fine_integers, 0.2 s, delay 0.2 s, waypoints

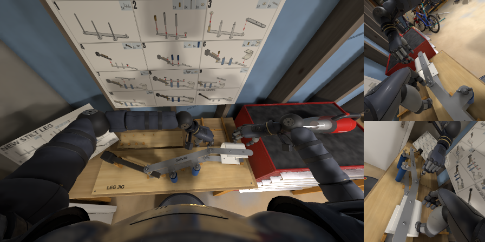R 396 -330 198, -1 4 -100, 31 95 3, 48, tips 15 15 124, 21 78 125, 3 78 125, -13 79 122, -28 81 109. L 390 -127 194, -2 0 -100, 3 100 0, 21, tips 14 -21 124, 15 -72 125, 6 -43 74, -10 -40 66, -21 -39 60. Base. Camera 124 -5 776, 59 -2 -81, -4 -100 0
39572,-32962,19841,-4845,-30865,-586,4782,1509,1525,12408,2066,7833,12515,342,7782,12533,-1303,7885,12168,-2754,8139,10886,39036,-12700,19425,-525,-31162,-14,2149,1434,-2120,12440,1513,-7235,12537,621,-4303,7374,-977,-4002,6616,-2130,-3884,5973,0,0,0

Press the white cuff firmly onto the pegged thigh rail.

39866,-32106,16282,-1540,-31361,-473,4778,1550,1503,12404,2064,7875,12495,345,7785,12529,-1301,7888,12165,-2737,8076,10961,39799,-2492,21269,2602,-30463,255,2086,1520,-2199,12441,1468,-7185,12537,614,-4305,7386,-987,-4028,6502,-2089,-3874,5901,-2,1,0
